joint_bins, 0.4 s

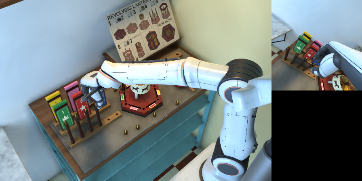R joints -26 3 110 -38 42 33, 599 220 217, 0 -1 -100, 100 -1 0, 28, tips 21 42 177, 34 91 178, 9 91 178, -14 57 94, -30 55 84. Torso joints 483. Base. Camera -92 539 1129, 52 -41 -75, -64 -77 -2

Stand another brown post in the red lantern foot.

128 134 136 122 114 143 52 128 128 128 128 128 128 128 128 128 128 128 128 128 128 128 128 128 128 128
